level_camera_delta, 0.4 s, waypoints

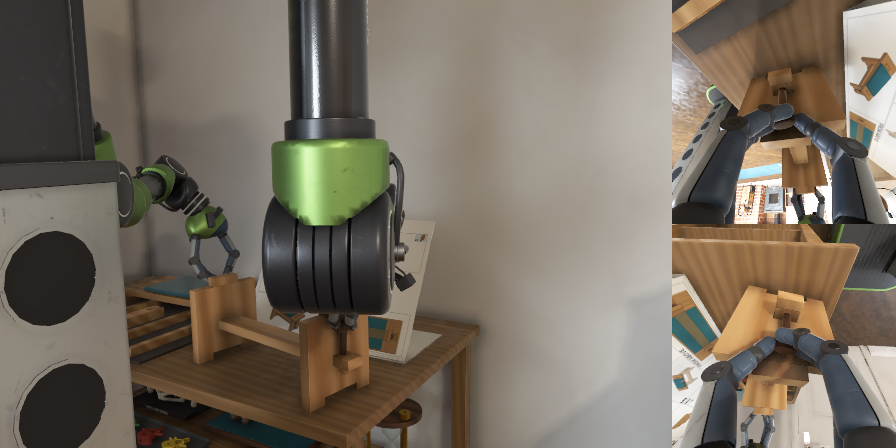R 12 289 914, -29 93 24, -45 9 -89, 9, tips 0 -18 145, 12 -1 143, -12 18 146. L -261 269 1175, 18 95 -25, 87 -4 49, 10, tips 0 19 145, 12 1 143, -12 -17 147. Base. Camera 1169, 0 14 99, 100 2 0

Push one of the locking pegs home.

R500531500501500501491t500508497i500500500m500487495 L500500500500500500490t500495499i500501499m500509497 B500500500
